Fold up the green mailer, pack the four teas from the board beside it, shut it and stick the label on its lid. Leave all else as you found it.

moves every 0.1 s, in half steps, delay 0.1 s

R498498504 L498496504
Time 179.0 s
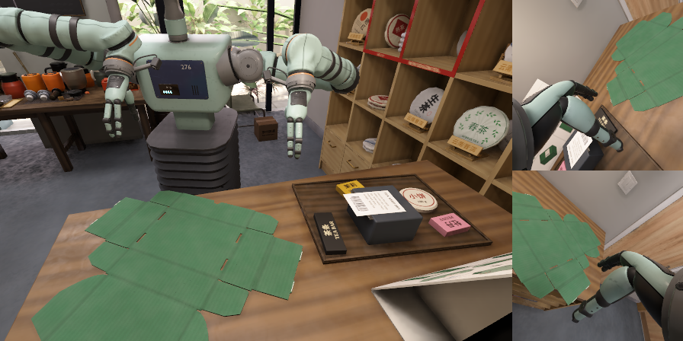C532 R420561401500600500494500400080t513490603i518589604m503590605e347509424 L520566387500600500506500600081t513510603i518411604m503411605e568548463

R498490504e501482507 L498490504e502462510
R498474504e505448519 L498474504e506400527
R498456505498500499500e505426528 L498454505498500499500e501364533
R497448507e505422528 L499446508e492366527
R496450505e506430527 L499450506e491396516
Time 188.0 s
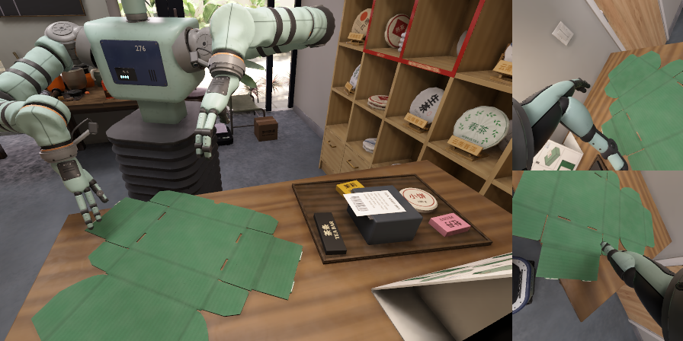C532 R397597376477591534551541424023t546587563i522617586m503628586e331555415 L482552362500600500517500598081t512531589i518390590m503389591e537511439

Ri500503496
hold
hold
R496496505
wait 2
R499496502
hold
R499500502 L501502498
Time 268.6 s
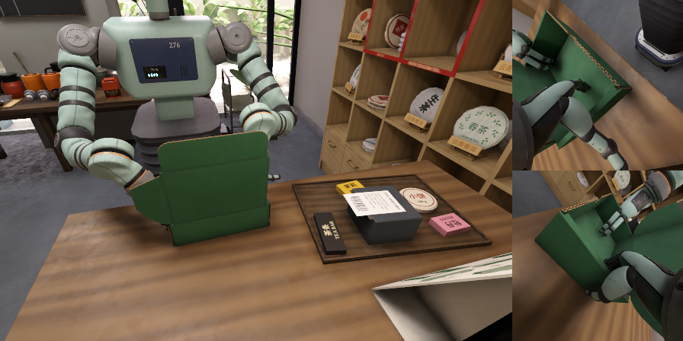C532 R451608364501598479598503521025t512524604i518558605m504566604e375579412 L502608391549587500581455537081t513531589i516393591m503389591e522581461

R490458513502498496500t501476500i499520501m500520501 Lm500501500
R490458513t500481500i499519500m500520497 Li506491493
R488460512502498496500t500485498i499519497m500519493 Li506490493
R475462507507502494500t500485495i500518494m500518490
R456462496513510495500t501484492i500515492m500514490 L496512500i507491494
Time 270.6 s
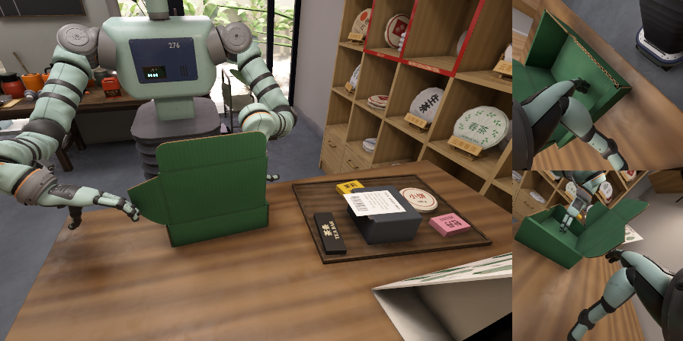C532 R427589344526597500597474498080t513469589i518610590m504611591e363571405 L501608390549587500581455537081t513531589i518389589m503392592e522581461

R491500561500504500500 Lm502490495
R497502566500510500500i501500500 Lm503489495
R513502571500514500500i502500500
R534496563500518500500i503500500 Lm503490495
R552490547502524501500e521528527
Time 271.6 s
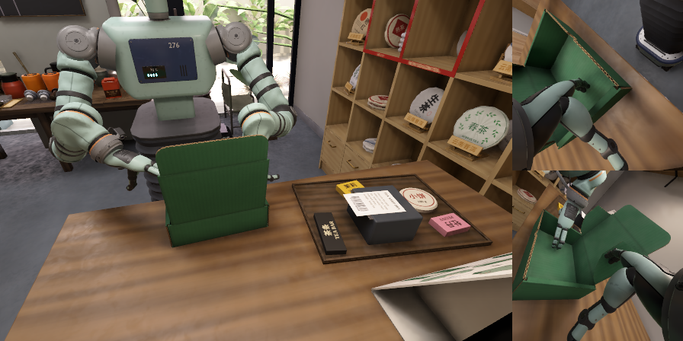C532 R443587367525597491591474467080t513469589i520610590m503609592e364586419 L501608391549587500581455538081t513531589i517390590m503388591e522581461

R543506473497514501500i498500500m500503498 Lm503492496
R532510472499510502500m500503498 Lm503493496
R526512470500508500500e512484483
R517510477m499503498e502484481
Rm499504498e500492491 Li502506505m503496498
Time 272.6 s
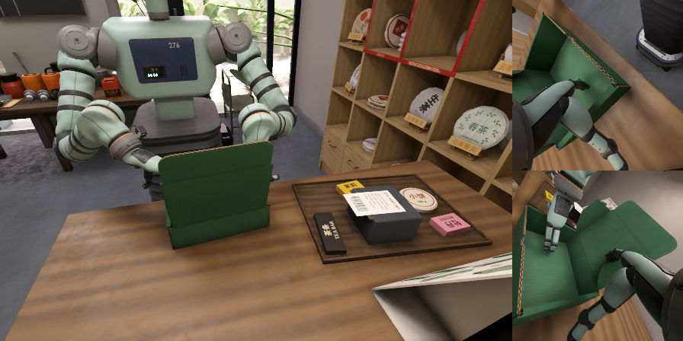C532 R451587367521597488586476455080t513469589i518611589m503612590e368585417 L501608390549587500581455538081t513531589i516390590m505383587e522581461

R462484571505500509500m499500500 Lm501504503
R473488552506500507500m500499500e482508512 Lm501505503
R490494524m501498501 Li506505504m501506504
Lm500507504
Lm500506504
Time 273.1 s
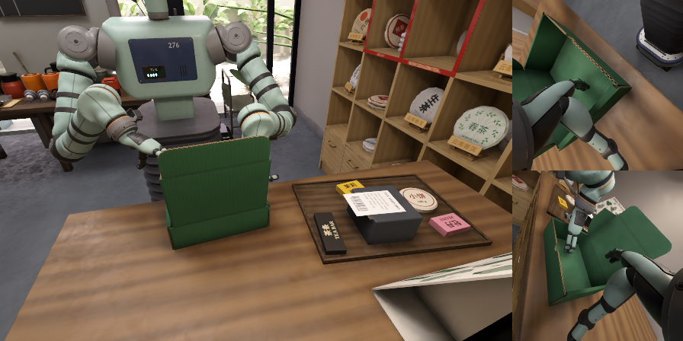C532 R443584382515598491587482453080t513469588i518611589m502612590e362588421 L501608390549587500581455538081t513531589i516391590m505386589e522581461

Li507504504m500507504
hold
Lm499505503
R502496501 Li507505503
R502496501 Li508505503
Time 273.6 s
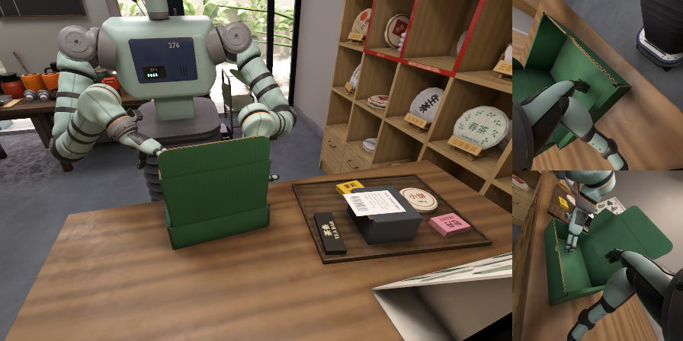C532 R443584382515599492587483454080t513469588i518611589m503611591e362587421 L501608390549587500581455538081t513531589i516390590m504392592e522581461

Lm499501501
R501498503 Lm499500501
Li508504503m499499500
R492498499 L505502504t500497503i505505504m499502503
R454498491501504503500 L505462504t500491508i502509508m499507507
R413500484503510503500 L505418502t500489509i500512509m500511509
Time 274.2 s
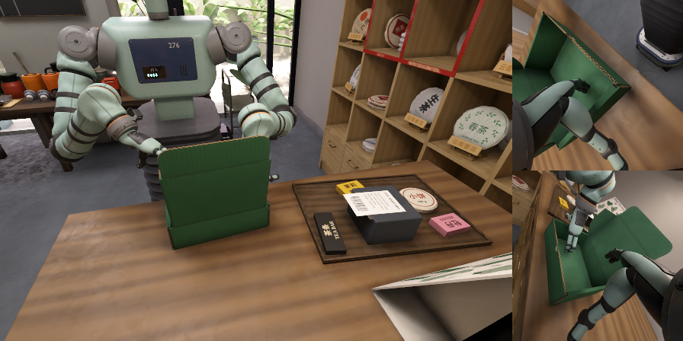C532 R442584382515599492587483454080t513469588i518611589m503611591e362587421 L501608390549587501580454538081t513531589i518390590m504392592e522581461

R396502483503512503500e427498518 L505398502502502496500t500490507i498512508m500512508
R390504482504512506500e429496521 L515398505499504502500t500493504i499514508m500513507
R391504480506512507500e429490521 L539412506496510509500t500496503i499512507m500513505
R394506478506512507500e431486522 L562430512494516515500t500496502i500511504m500512503
R398508475505512509500e438484523 L580450522490518518500t500495503i500512502m500511501
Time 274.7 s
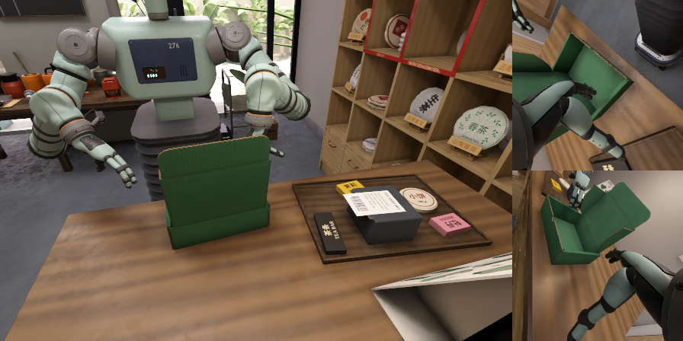C532 R415586376510599494582488444080t513469588i518611589m503611591e342586426 L506584391548588498583455535081t513518599i518409603m504409604e532567456

R398508473505514509500e445484522 L580468526489518519500t500493504i500512501m500511501
R397508470505516509500e449484521 L549482517495512511500t500493503i500508499m500506500
R395510469505516509500e454482519 L515492506499504502500t500489503i500502499m500505500
R396514468505514509500e461484520 Lt500487502i500503500m500504500
R409514473504514506500e470488518 L496498500t500487501i500502500
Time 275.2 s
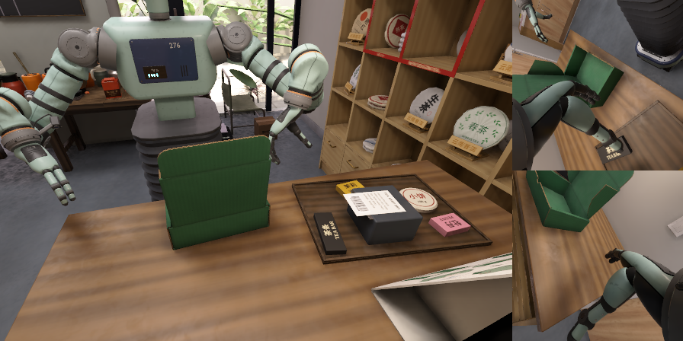C532 R386588369503600498574497433080t513469588i518611589m503611591e327582433 L521577395536592487591468526074t513510603i518424605m504422605e539565464

R449508486 Lt500490500
R486500498 Lt500499500i500504500m500502500
Lt500486500i500512499m500507499
R502496501499500502500 Lt499500500i500501500m500500499
Lt500488499i500506500m500503500
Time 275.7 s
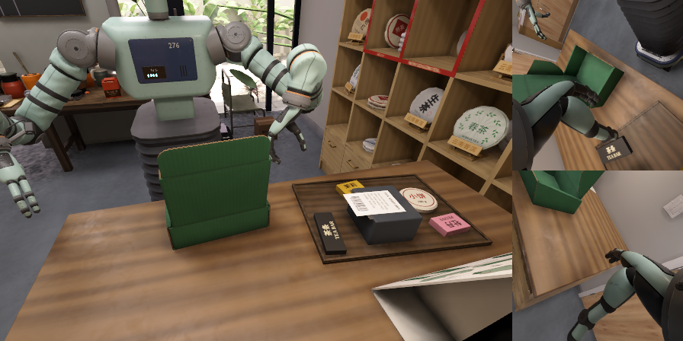C532 R373591365501600500570500429080t513469588i518611589m503611591e322580436 L521577394537592487591468526056t513496605i518429605m504427605e539565464

R501498503 Lt500505499i500493500m500497500
L498498504i500495500
L500500504
hold
hold
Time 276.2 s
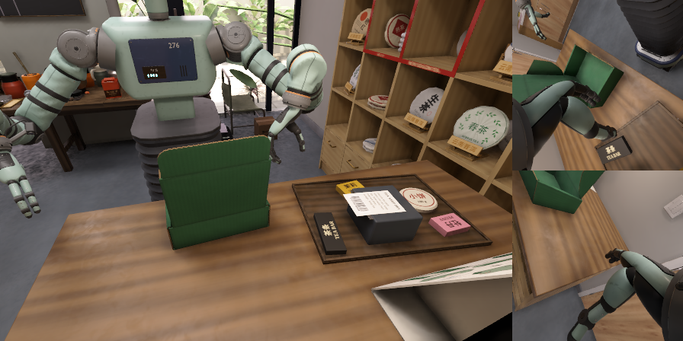C532 R373591365500600500570500429080t513469588i518611589m503611591e322580436 L521577395537592487591468526055t513494605i518427605m504427605e539566464

R499498502
B501504500
B502514500
B503528500
B505540499
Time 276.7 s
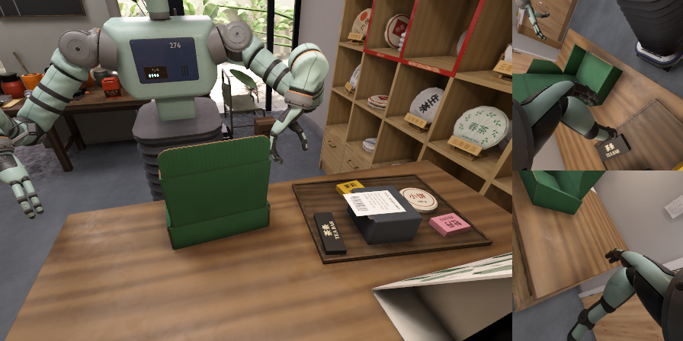C532 R376592365501600500570500429080t513469588i518611589m503611591e325580436 L523577395537592487591467526057t513495605i518426605m504426605e542566464

B507549499
B508556500
B508559500
B508557499
B507552499
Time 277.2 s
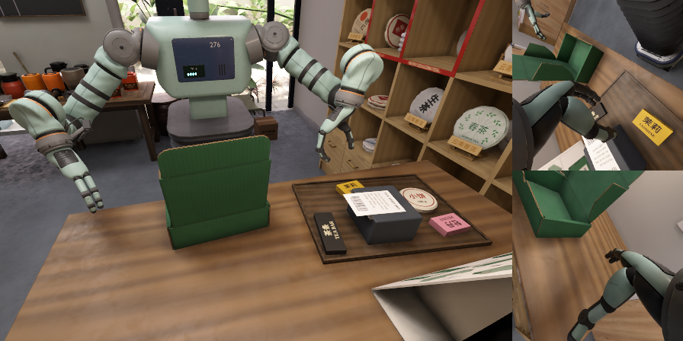C532 R408591369500600500570500429080t513469588i518611589m503611591e353580439 L555578398536592487591468526057t513495605i518426605m504426605e570566468

B506544499
B504533500
B502520500
hold
hold
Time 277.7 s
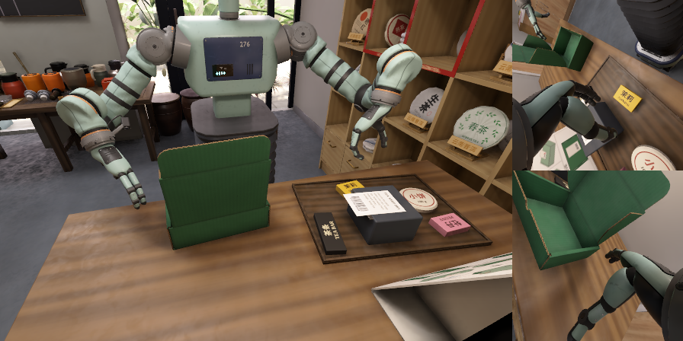C532 R426591372499600500570500429080t513469588i518611589m503611591e374580443 L574578401536592487591468526057t513495605i518426605m504426605e591566470

hold
hold
hold
hold
hold
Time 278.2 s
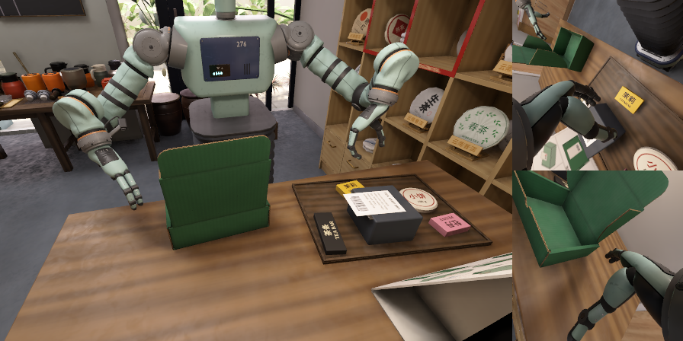C532 R425591371500600500570500429080t513469588i518611589m503611591e374580442 L572577400537592487591468526057t513495605i518426605m504426605e591566470

hold
hold
L465498471498504504500
L434500441497506507500
L424502429493510510500e436514432
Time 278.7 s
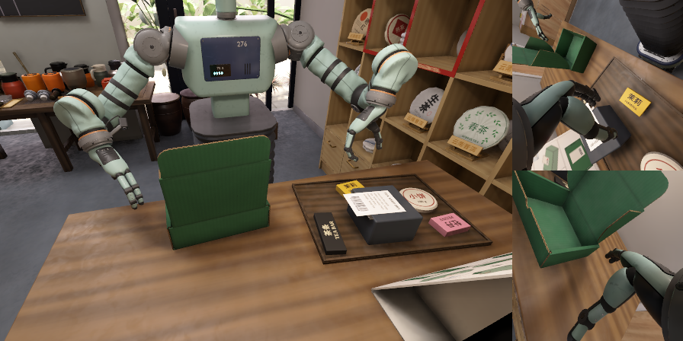C532 R425591372500600500570500428080t513469588i518611589m503611591e374580442 L567578396534593486592470524057t513495605i518426605m504426605e589566467

L423506431490516513500e426522439
L426514435487520519500e424524449
L432524440487520520500e426524459
L445540447487520519500e430524471
L457552459488516517500
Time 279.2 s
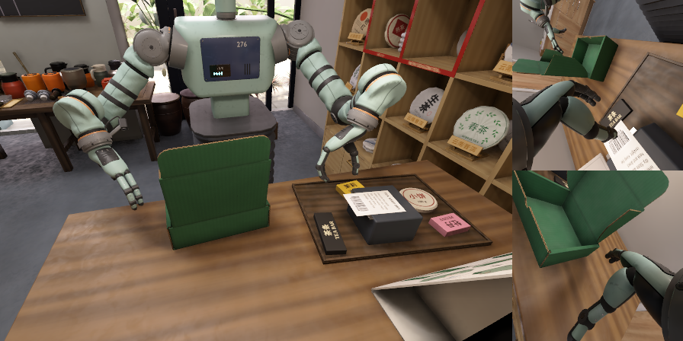C532 R425591371500600500570500429080t513469588i518611589m503611591e374580442 L548582378518595475598484512057t513495605i518426605m504426605e570571452

L475536478493510510500
hold
hold
hold
L501498503
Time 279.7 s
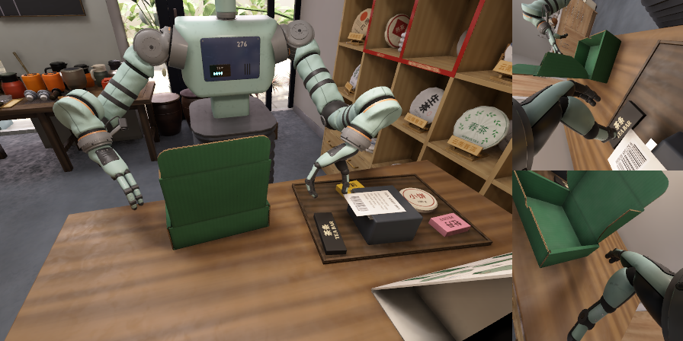C532 R425591371500600500570500429080t513469588i518611589m503611591e374580443 L542589372508595470600493505057t513495605i518426605m504426605e563574450

L500498504
L498498514
L497502523497500501500
L499522517
L501544507
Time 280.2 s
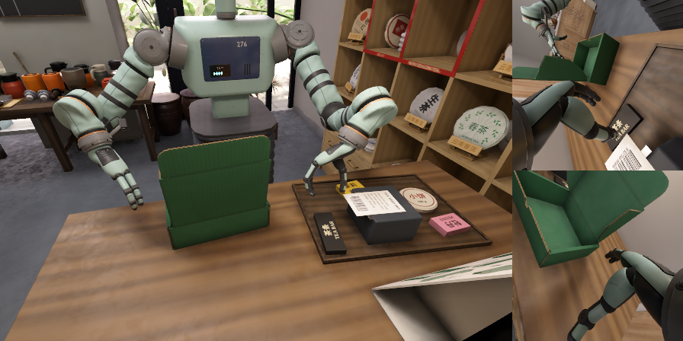C532 R425591371500600500570500429080t513469588i518611589m503611591e374580442 L541591375508595469600493505057t513495605i518426605m504426605e563576452

L501554503
L500554500
L503548499e481514505
L505538493
L508528491
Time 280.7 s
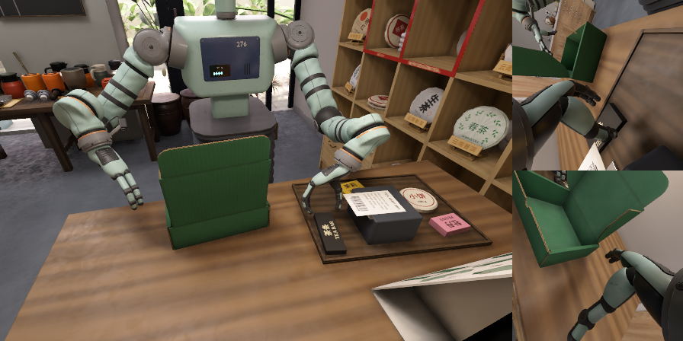C532 R425591371500600500570500429080t513469588i518611589m503611591e374580442 L541605374508595469600493505056t513495605i518426605m504426605e559581455

L507522490
L504510495
L502500501
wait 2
Li500499500
hold
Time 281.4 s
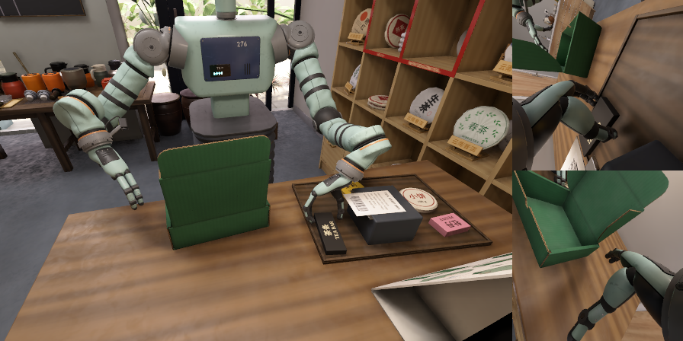C532 R425591371500600500570500429080t513469588i518611589m503611591e374580442 L543610372508595469600493505057t513496605i518427605m504426605e558581455

L502496501
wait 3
Lt500495500i500505500m500505500
hold
Li500505500
Lt500496500i500505500m500505500
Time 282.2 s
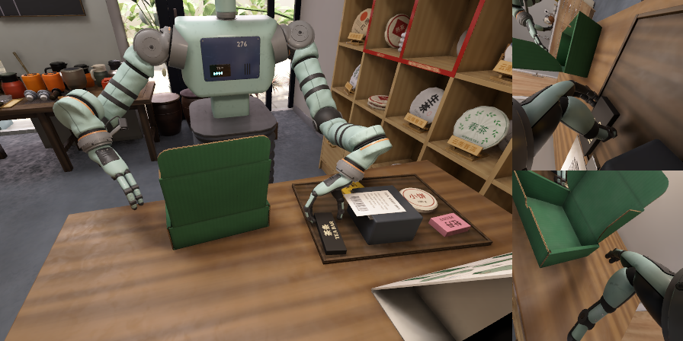C532 R425591371500600500570500429080t513469588i518611589m503611591e374580442 L543610372508595469600493505053t513494605i518428605m504428605e558581454

Lt500496500i500505500m500505500
Lt500496500i500505500
Lt499500500i500505500m500504500
Lt500497500i500502500m500501500
Lt501490499i500505499m500502500
Lt501482497i500508498m500503499
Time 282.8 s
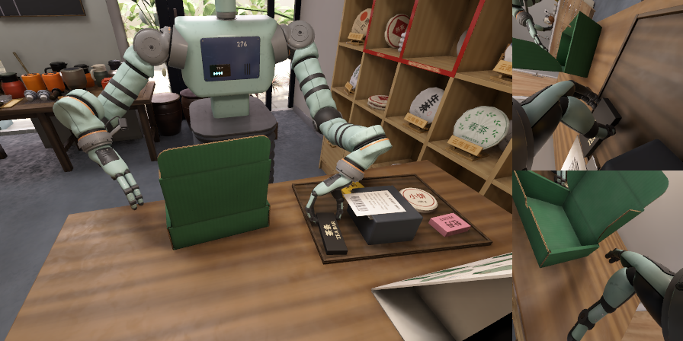C532 R425591371500600500570500429080t513469588i518611589m503611591e374580442 L543610372508595469600493505043t513491605i518435605m504435605e558581454

Lt501482497i500509498m500504499
Lt501482497i500511498m500506499
hold
Li499512498
Lm500507498
L499486506
L496468514
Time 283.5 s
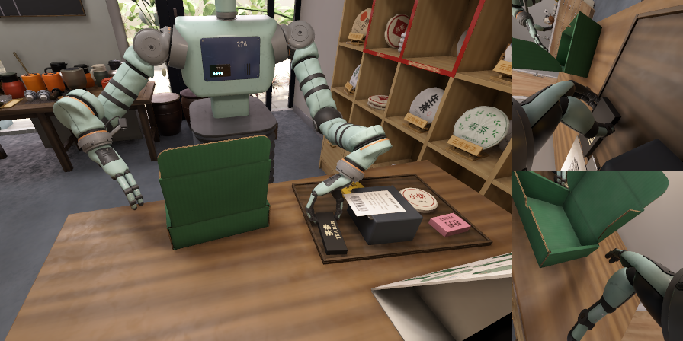C532 R425591371500600500570500429080t513469588i518611589m503611591e374580442 L543609372508595469600493505040t513488604i517435605m504435605e558581454

L495450517
L495436515
L497428512
L497424507e514476482
L499440506e510478482
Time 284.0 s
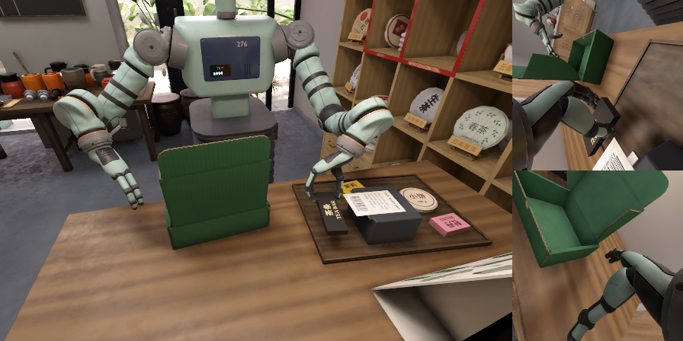C532 R425591371500600500570500429080t513469588i518611589m503611591e374580443 L541594375508595469600493505040t513488604i517435605m504435605e562579454

L500470504
hold
hold
L483462514
L466428529500498500500
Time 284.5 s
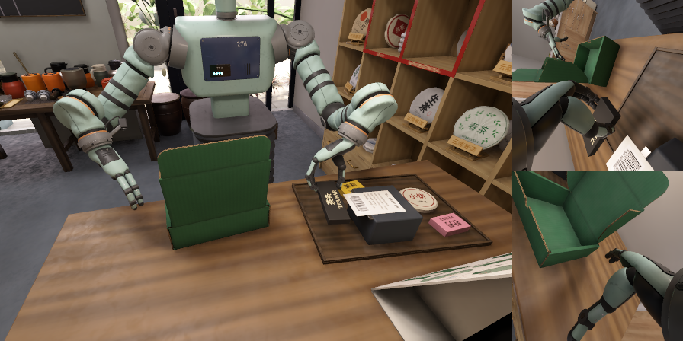C532 R425591371500600500570500429080t513469588i518611589m503611591e374580443 L541589376508595469600493505040t513488604i517435605m504435605e563576453

L453418536500496500500
L446418539500494500500e513476486
L442418542500494500500
L442420542501496503500
L441422540501496503500
